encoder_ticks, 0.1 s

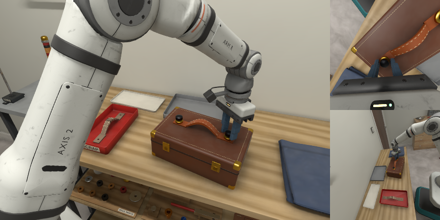R joints 18 27 95 -1 58 -166, 578 -172 938, -2 -1 -100, 53 85 -1, 32. Torso joints 423. Camera 58 -292 1355, 68 48 -56, 56 -83 -1
2255,2360,3134,2039,2708,162,32,423

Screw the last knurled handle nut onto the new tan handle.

2256,2361,3133,2040,2708,149,32,423
